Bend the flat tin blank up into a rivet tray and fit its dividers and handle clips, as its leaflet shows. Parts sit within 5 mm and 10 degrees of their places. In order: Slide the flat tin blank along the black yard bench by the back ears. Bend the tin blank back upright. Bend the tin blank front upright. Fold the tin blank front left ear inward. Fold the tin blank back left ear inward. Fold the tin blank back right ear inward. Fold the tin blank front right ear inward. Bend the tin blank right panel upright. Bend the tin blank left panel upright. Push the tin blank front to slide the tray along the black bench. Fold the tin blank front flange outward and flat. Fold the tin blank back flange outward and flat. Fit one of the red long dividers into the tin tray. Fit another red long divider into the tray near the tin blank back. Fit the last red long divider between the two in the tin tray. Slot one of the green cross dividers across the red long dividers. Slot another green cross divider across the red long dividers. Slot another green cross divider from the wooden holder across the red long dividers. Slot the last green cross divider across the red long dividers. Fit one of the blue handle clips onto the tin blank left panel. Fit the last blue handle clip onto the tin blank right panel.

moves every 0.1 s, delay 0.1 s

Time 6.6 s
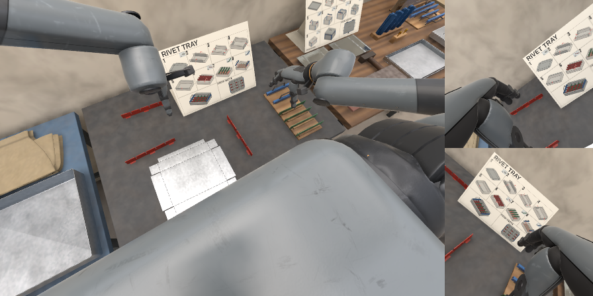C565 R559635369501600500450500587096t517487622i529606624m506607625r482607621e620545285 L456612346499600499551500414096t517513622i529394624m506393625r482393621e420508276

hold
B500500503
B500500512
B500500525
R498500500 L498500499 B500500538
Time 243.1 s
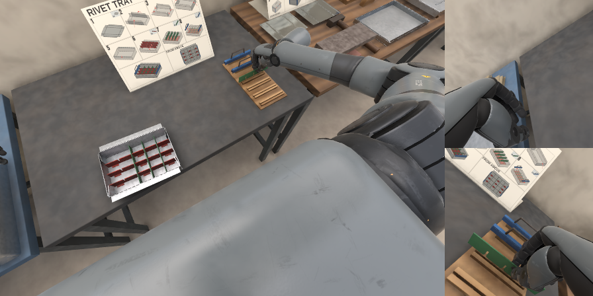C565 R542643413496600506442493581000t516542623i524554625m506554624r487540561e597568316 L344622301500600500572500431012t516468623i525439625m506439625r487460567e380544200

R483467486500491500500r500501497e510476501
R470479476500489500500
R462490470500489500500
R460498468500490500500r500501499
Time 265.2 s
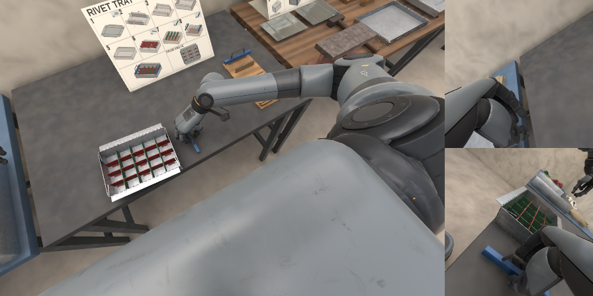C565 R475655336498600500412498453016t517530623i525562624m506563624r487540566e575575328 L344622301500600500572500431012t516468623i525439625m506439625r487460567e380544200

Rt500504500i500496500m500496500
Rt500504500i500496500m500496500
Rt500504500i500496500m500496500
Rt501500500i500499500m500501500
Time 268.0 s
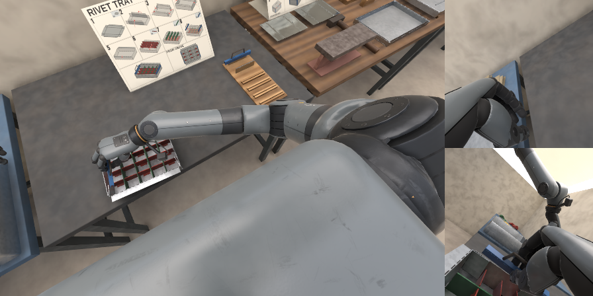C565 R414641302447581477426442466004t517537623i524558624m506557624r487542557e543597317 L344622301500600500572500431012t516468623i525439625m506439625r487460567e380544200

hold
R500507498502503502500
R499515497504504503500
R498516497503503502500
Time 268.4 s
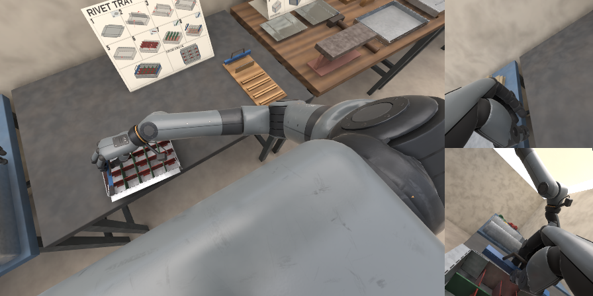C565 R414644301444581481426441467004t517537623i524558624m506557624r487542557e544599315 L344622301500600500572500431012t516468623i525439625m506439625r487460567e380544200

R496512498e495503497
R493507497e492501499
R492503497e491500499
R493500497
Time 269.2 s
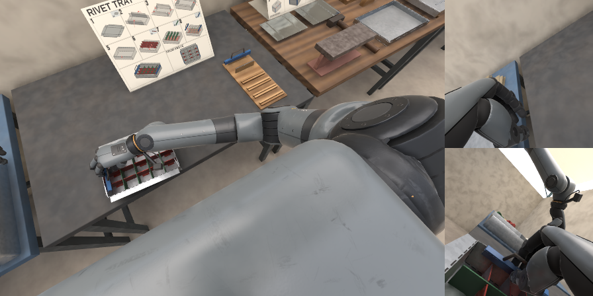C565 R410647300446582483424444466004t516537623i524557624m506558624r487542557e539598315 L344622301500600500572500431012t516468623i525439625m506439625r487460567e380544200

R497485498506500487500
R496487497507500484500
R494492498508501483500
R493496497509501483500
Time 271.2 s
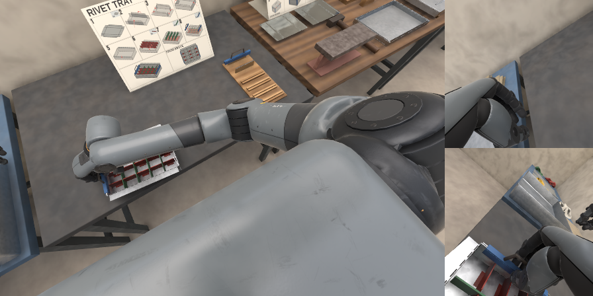C565 R405648298494600506409497460004t516537623i524557624m506557624r487542557e517592314 L344622301500600500572500431012t516468623i525439625m506439625r487460567e380544200

R501504501t504525489i499487495m500488494
R501504501500500499500t501508498i500496499m500496499
Rt500499500i500501500m500501500
Rt500499500i500501500m500501500
R501503501t500499500i500502500m500502500
Rt500498500i500502500m500502500
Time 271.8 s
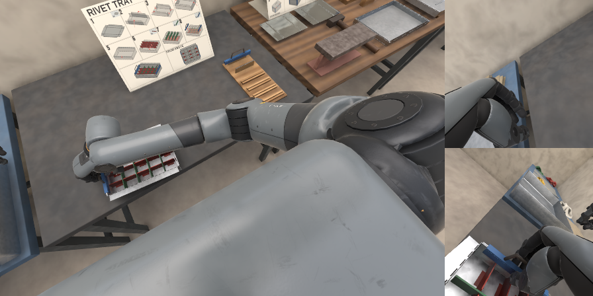C565 R406649298495600506409498459008t516535623i525559624m506559624r487542557e518592313 L344622301500600500572500431012t516468623i525439625m506439625r487460567e380544200

Rt500493500i501506500m500506500r500499502
R501498500t501491500i501508500m500507500r500499505
R501491500t501494500i501506500r500498506
R501481501t501498500i500502500m500502500r500499506
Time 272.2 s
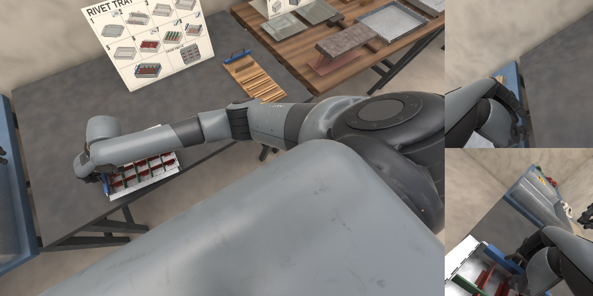C565 R406648298495600506409498460022t516527623i525566624m506566624r487541560e518592314 L344622301500600500572500431012t516468623i525439625m506439625r487460567e380544200

R503471504500502500500t500497500i500503500m500503500r500500505
R508467510500505500500r500500503
R519476524499509500500r500500502
R530489536499511500500
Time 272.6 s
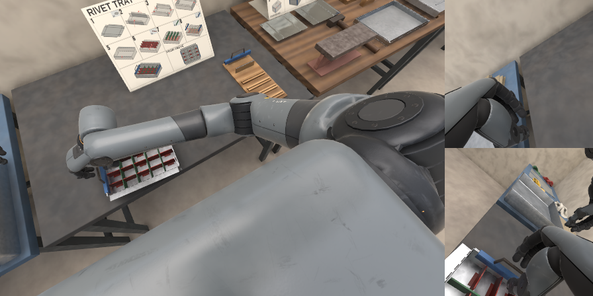C565 R409636301495600507407497464029t516524623i526569624m506569624r487540566e523591318 L344622301500600500572500431012t516468623i525439625m506439625r487460567e380544200

R535497543499511500500
R535499544499511500500
R535500544499511500500
R535500543499512499500
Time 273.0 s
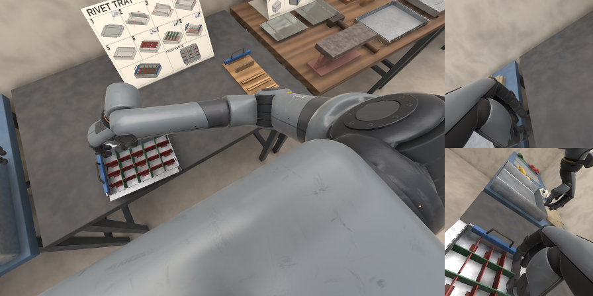C565 R423635319495600506402497481029t516524623i526570624m506569624r487540567e540592322 L344622301500600500572500431012t516468623i525439625m506439625r487460567e380544200

R535500543499512499500
R535500544500512500500
R535500544500513500500
R534500543499513500500
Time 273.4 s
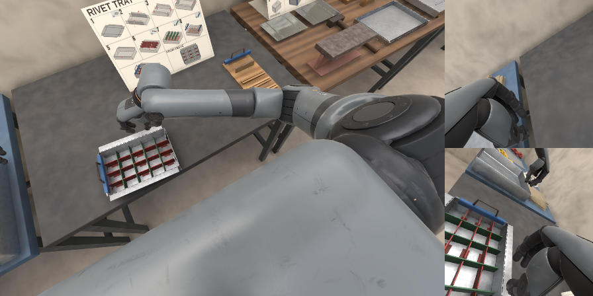C565 R439634338496600506400497499029t516524623i526570624m506569624r487540567e554591323 L344622301500600500572500431012t516468623i525439625m506439625r487460567e380544200

R534499543499512500500
R535499543500512500500
R535500543500513500500e523490502
R535500543499513499500e521489502
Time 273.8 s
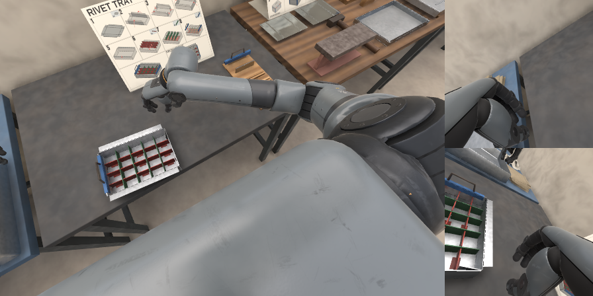C565 R454634357497600505402496518029t516524623i526570624m506569624r487540567e566587324 L344622301500600500572500431012t516468623i525439625m506439625r487460567e380544200

R534499544499513500500
R535500543499513500500
R535500543499513500500
R535499544500512500500
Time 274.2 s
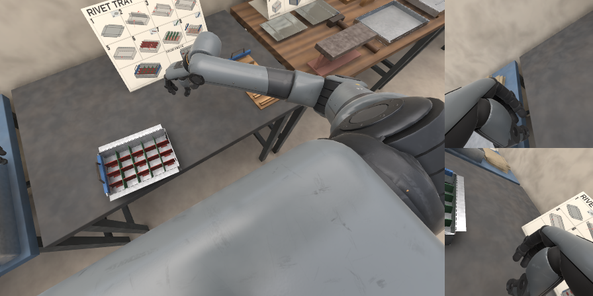C565 R470634376498600504407497537029t516524623i526570624m506569624r487540567e572584324 L344622301500600500572500431012t516468623i525439625m506439625r487460567e380544200

R535500543500512500500
R535500543499513500500
R534500543499513500500
R534499543500513500500
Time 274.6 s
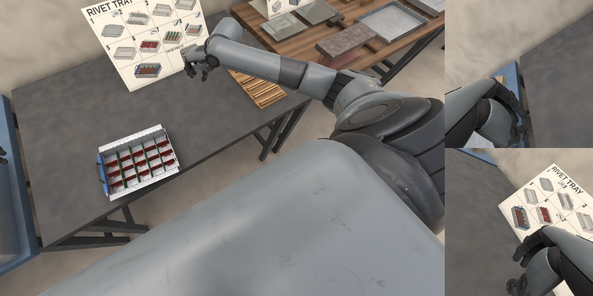C565 R485634395498600503416497554029t516524623i526570624m506569624r487540567e575581325 L344622301500600500572500431012t516468623i525439625m506439625r487460567e380544200

R535500543500512499500
R535500544499512500500
R534500544500513500500
R534501543500513500500
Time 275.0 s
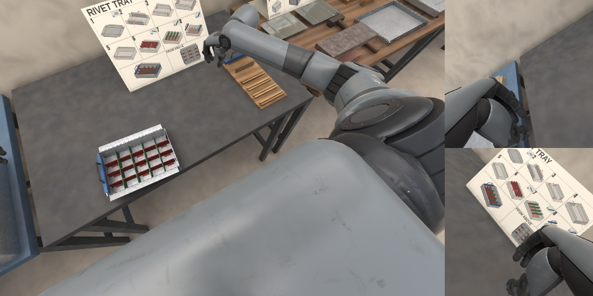C565 R500633414498600502428498569029t516524623i526570624m506569624r487540567e573578327 L344622301500600500572500431012t516468623i525439625m506439625r487460567e380544200

R534501543500513500500
R532501541500512500500
R526501532500510499500
R517500522500507499500
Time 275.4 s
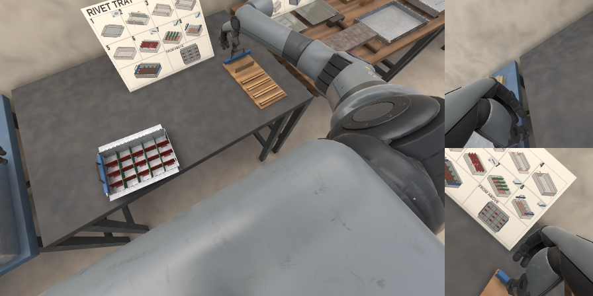C565 R515634431499600501442498581029t516524623i526570624m506569624r487540567e566575332 L344622301500600500572500431012t516468623i525439625m506439625r487460567e380544200

R508500511
hold
hold
hold
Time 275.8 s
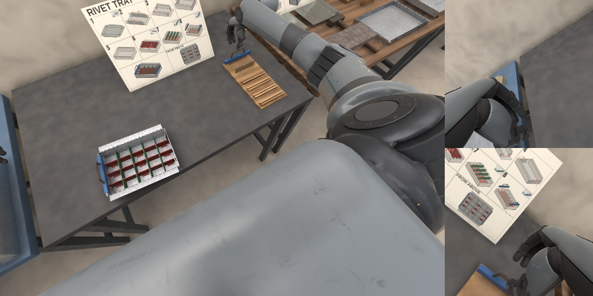C565 R518634436499600501445498584029t516524623i526570624m506569624r487540567e564574333 L344622301500600500572500431012t516468623i525439625m506439625r487460567e380544200

R505506503
R510512505500501500500
R509519504
R505523503500501500500
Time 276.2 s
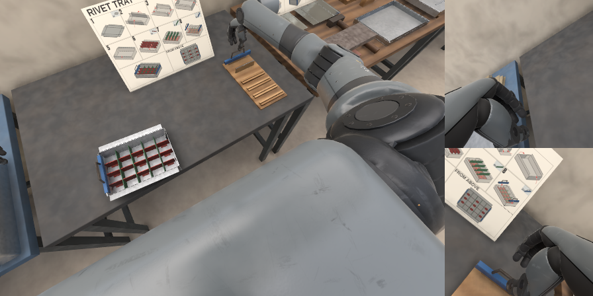C565 R521637437499600501446499584030t516524623i526570624m506569624r487540567e562575333 L344622301500600500572500431012t516468623i525439625m506439625r487460567e380544200

R503524502500501500500
R500522501t501502500i500498500m500497500
R500518500t501505500i500496500m500495500
R500514500
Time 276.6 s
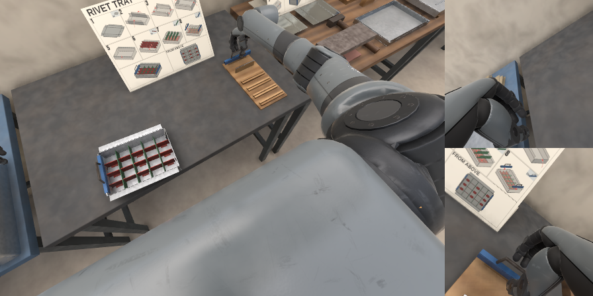C565 R522647437499600501447499584027t517525623i526569624m506568624r487540567e555576334 L344622301500600500572500431012t516468623i525439625m506439625r487460567e380544200

R500509500i500496500m500495500
Rt500503500i500496500m500495500
Ri500496500m500495500
Rt500503500i500496500m500495500
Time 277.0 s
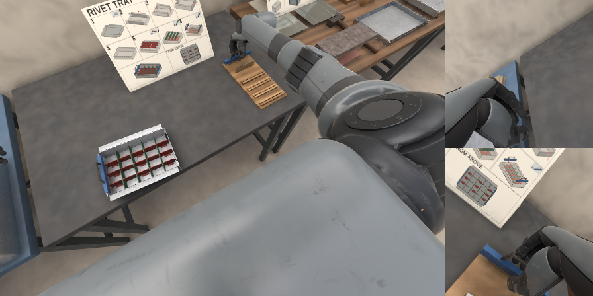C565 R522650438499600502447498584017t517529623i525563624m506561625r487540566e552576334 L344622301500600500572500431012t516468623i525439625m506439625r487460567e380544200

Rt500503500i500496500m500495500
Rt500503500i500496500m500495500
Rt500503500i500496500m500495500
Rt500499500i500496500m500500499
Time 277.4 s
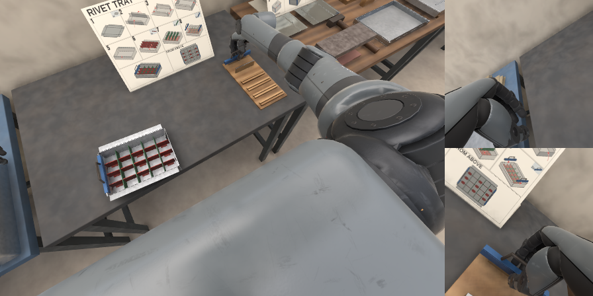C565 R522650438499600502446498584009t517532623i525559624m506556625r487540566e552576334 L344622301500600500572500431012t516468623i525439625m506439625r487460567e380544200

Ri500495500
Rt499500500i500498500m500498499
R501500499t501515496i500494497m500491497r500500499
R501492499t503529489i499487494m500485493r500500497
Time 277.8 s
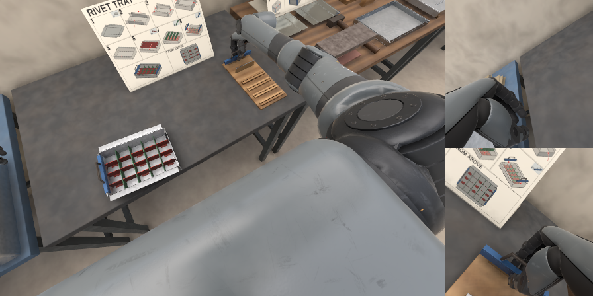C565 R522650438499600502446498584008t517532623i524556625m506556625r487540566e553576334 L344622301500600500572500431012t516468623i525439625m506439625r487460567e380544200

R501481499t505537481i499481491m500481489
R499467497500496499500t505536482m500481489r500500497
R497459493500492498500m500480489r500500497e527489500
R488467479499489497500e531492496
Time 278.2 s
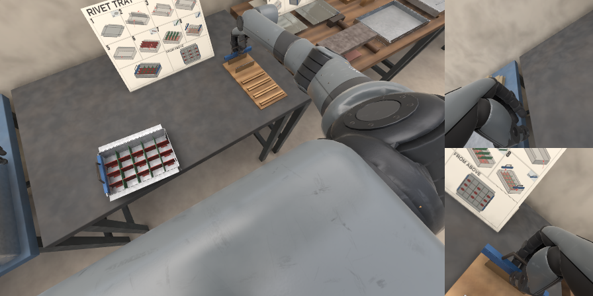C565 R521640437500600501443499582004t516535623i524556624m506555625r487540562e562574333 L344622301500600500572500431012t516468623i525439625m506439625r487460567e380544200

R478482463498488496500r500500497
R473495454498488496500
R472500452499488497500m500480488r500501497
R471503451498486496500
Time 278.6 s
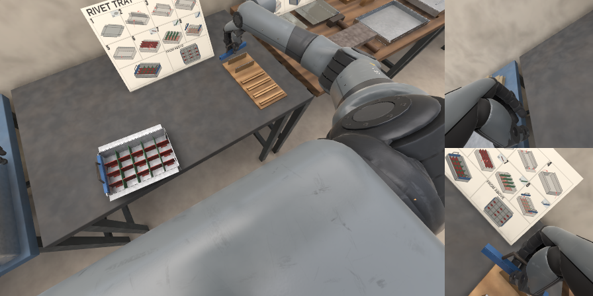C565 R512633421506600501430504571004t516535623i524556624m506555625r487540559e574575328 L344622301500600500572500431012t516468623i525439625m506439625r487460567e380544200

R471503452498484495500
R471504452498483495500r500501499
R471504452498483495500
R471504451498483495500
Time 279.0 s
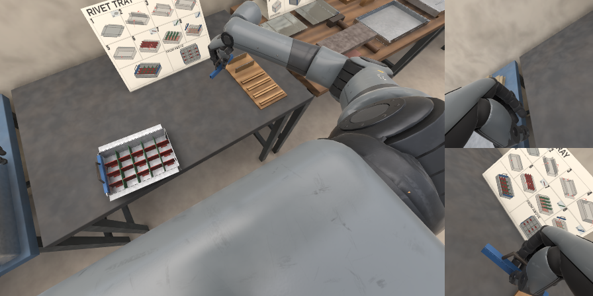C565 R500635400514599501416511553004t517535623i524556624m506555625r487542557e577577326 L344622301500600500572500431012t516468623i525439625m506439625r487460567e380544200

R471503451498484495500
R471503452498484495500
R471503453498483495500
R471503453498483495500
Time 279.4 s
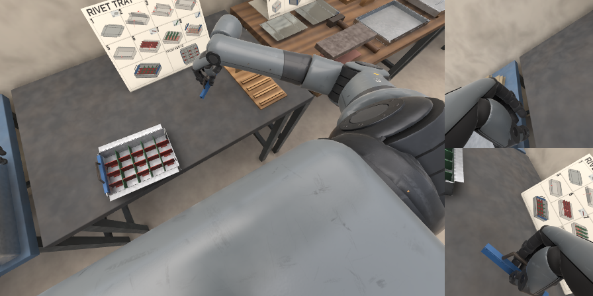C565 R487636380521598503407519531004t517535623i524556624m506555625r487542557e575579326 L344622301500600500572500431012t516468623i525439625m506439625r487460567e380544200

R471503452498483495500
R472503452498484495500
R472503452498484495500e480504505
R471503452498483495500
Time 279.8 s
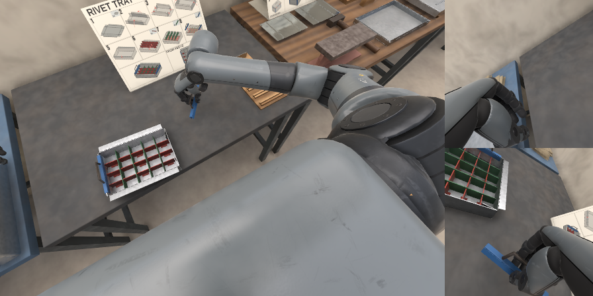C565 R475638359528596506404527506004t517535623i524556624m506555625r487542557e568581327 L344622301500600500572500431012t516468623i525439625m506439625r487460567e380544200

R472503452498483495500
R472503452498484495500
R472503452498484495500
R472503452498484495500
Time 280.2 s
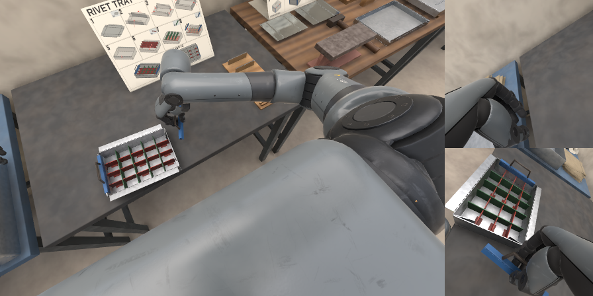C565 R461640336534593512409535479004t517535623i524556624m506555625r487542557e555584329 L344622301500600500572500431012t516468623i525439625m506439625r487460567e380544200

R473503454498484496500
R479502464499488497500t506535482m500479487r500501500
R486501475499492498500
R494500488499496499500
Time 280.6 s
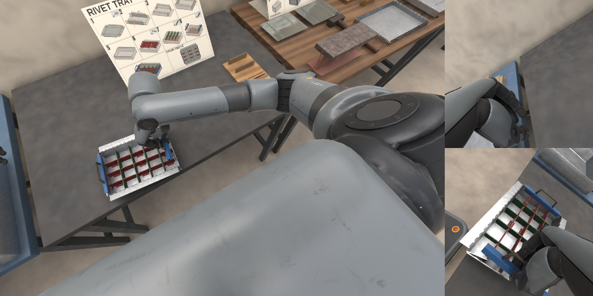C565 R453641321536592517416540463004t517535623i524556624m506555625r486543557e542586328 L344622301500600500572500431012t516468623i525439625m506439625r487460567e380544200

hold
hold
R500500501
R500501501500499500500
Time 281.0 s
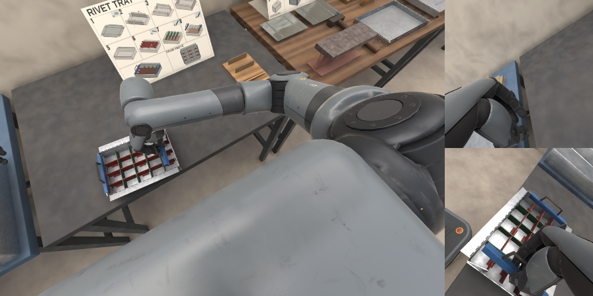C565 R452641319536592517417540460004t517535623i524556624m506554625r486543557e541586328 L344622301500600500572500431012t516468623i525439625m506439625r487460567e380544200

R501506502500497500500
R503511504500495500500
R504512503500496500500
R505511502
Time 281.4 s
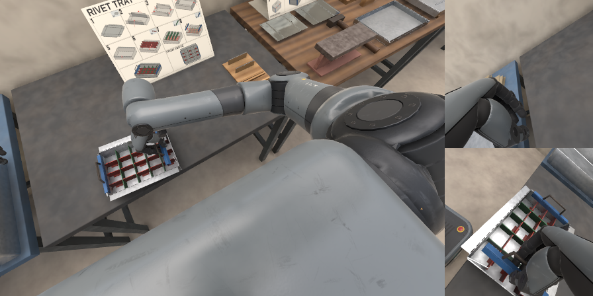C565 R452644321535592519419540456004t517535623i524556624m506554625r486543557e542586328 L344622301500600500572500431012t516468623i525439625m506439625r487460567e380544200

R506508502
R507503503
R507500503
R506499503
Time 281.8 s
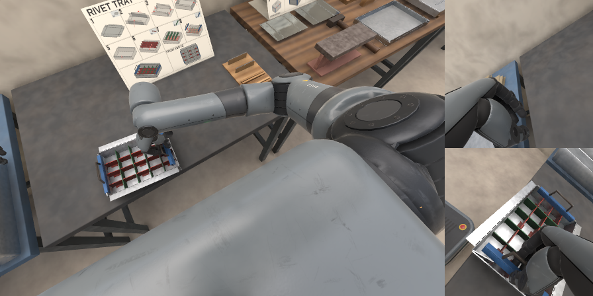C565 R455647322535592519420540456004t517535623i524556624m506554625r486543557e545587327 L344622301500600500572500431012t516468623i525439625m506439625r487460567e380544200

R503499502499500501500
R502497501498500503500
R503492501496500509500
R504487502494500515500
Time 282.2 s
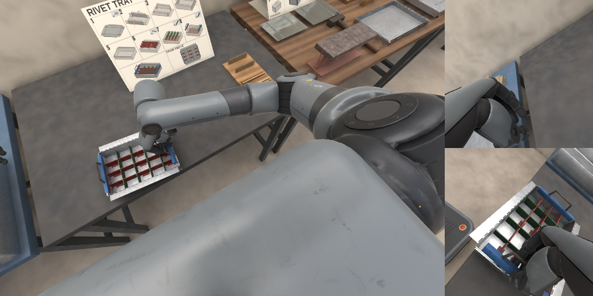C565 R456646322532593517418536455004t517535623i524556624m506554625r486543557e549587327 L344622301500600500572500431012t516468623i525439625m506439625r487460567e380544200

R506489503492500517500
R508495504492500517500
R509499504492500517500
R508500504493500516500
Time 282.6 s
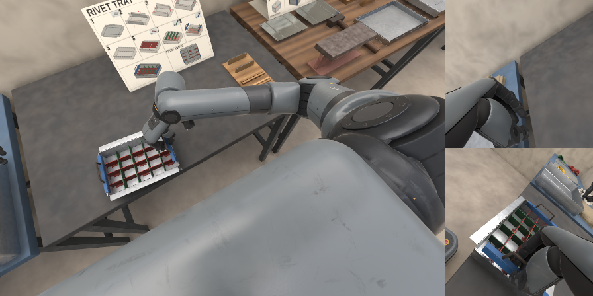C565 R458643323507600506413509452004t517535623i524556624m506554625r486543557e564588324 L344622301500600500572500431012t516468623i525439625m506439625r487460567e380544200

R505502503495500510500
R502504501
R500505500
R499506499t505534483m500479486
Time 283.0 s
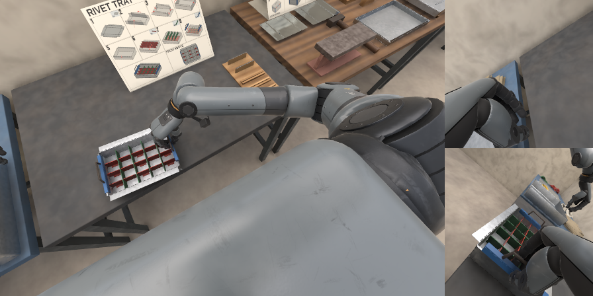C565 R459644324495600500412495452004t517535623i524556624m506554625r486543557e568588322 L344622301500600500572500431012t516468623i525439625m506439625r487460567e380544200

R500508499
R500509500
R500509500
R500509500
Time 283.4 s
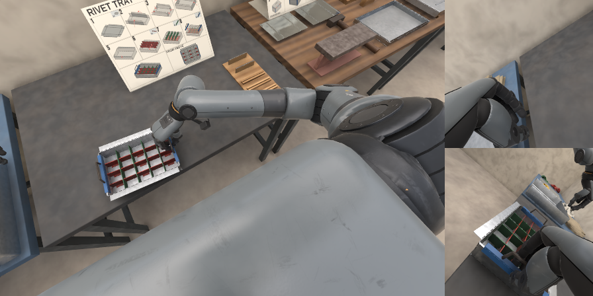C565 R459647324495600500412496452004t517535623i524556624m506554624r486543557e567589321 L344622301500600500572500431012t516468623i525439625m506439625r487460567e380544200

hold
R501503500
hold
hold
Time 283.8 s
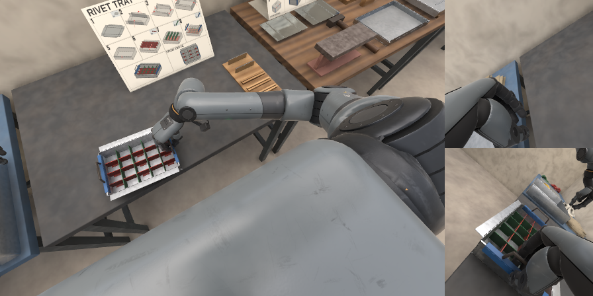C565 R459648324495600500413496452004t517535623i524556624m506554624r486543557e567590321 L344622301500600500572500431012t516468623i525439625m506439625r487460567e380544200

R501502501t502519493i499491496m500489494
Rt499500500i500499500m500499500
Rt500499500i500501500m500501500
Rt500499500i500501500m500501500
Rt500499500i500502500m500502500
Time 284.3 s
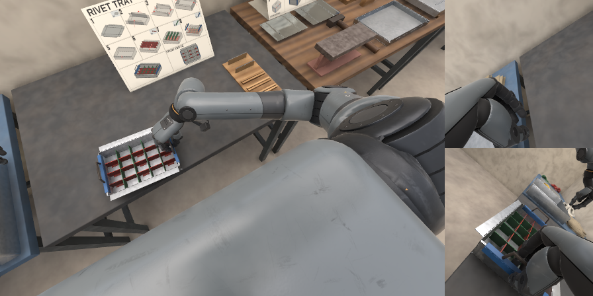C565 R459649324495600500412496452008t517532623i524558625m506556625r486543557e567590321 L344622301500600500572500431012t516468623i525439625m506439625r487460567e380544200

R500500500t500498500i500503500m500502500
Rt500492500i501509500m500511500r500499504
R500498500i501509500r500499505
R500490500t500496500r500499505
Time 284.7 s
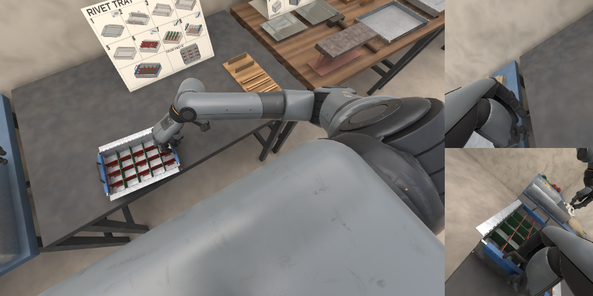C565 R459649324495600500412496452023t517526623i525565625m506565625r487542560e567590321 L344622301500600500572500431012t516468623i525439625m506439625r487460567e380544200

R501480500t500500501i500502500m500502500r500499505
R505470501t500496500i501505500m500506500r500499504
R511464502t500490500i501511500m500511500r500499503
R526466506t500485500i501515500m500515500r500499502
